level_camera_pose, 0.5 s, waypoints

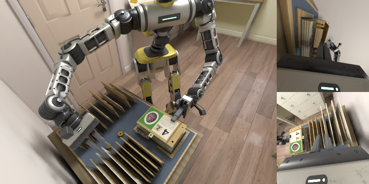R -152 471 207, 64 70 -32, -63 24 -74, 15. L 119 567 368, -65 0 -76, 0 -100 0, 1. Base. Camera 642, -5 71 70, 100 7 0
R462618302564570468437524426015 L530642342435500424500400500001 B500500500

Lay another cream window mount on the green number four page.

R462621300562570466436521426015 L530642342435500424500400500000
